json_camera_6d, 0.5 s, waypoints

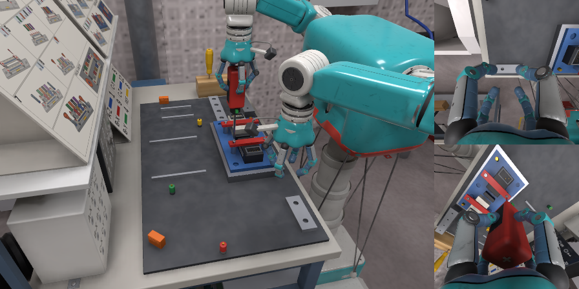R 51 -154 822, 0 80 60, -98 12 -17, 35, tips 0 -24 121, 24 0 121, 0 25 121, -24 0 122. L 150 46 672, 0 80 60, -84 -33 44, 45, tips 0 29 123, 29 0 123, 0 -29 123, -29 0 123. Base. Camera 636, 1 -80 -60
{"right": {"position": [0.051, -0.154, 0.822], "rotation": [0.203, 0.588, -0.783, -0.979, 0.118, -0.165], "gripper": 0.035, "thumb": [0.000, -0.024, 0.121], "index": [0.024, 0.000, 0.121], "middle": [0.000, 0.025, 0.121], "ring": [-0.024, 0.000, 0.122]}, "left": {"position": [0.150, 0.046, 0.672], "rotation": [-0.548, 0.500, -0.671, -0.836, -0.332, 0.436], "gripper": 0.045, "thumb": [0.000, 0.029, 0.123], "index": [0.029, 0.000, 0.123], "middle": [0.000, -0.029, 0.123], "ring": [-0.029, 0.000, 0.123]}, "base": [0.000, 0.000, 0.000]}

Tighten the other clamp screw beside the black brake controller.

{"right": {"position": [0.051, -0.142, 0.831], "rotation": [0.203, 0.588, -0.783, -0.979, 0.118, -0.165], "gripper": 0.020, "thumb": [0.000, 0.008, 0.100], "index": [-0.018, 0.001, 0.087], "middle": [0.000, -0.018, 0.087], "ring": [0.019, 0.001, 0.087]}, "left": {"position": [0.150, 0.046, 0.672], "rotation": [-0.548, 0.500, -0.671, -0.836, -0.332, 0.436], "gripper": 0.044, "thumb": [0.000, 0.030, 0.123], "index": [0.029, 0.000, 0.123], "middle": [0.000, -0.029, 0.124], "ring": [-0.029, 0.000, 0.123]}, "base": [0.000, 0.000, 0.000]}
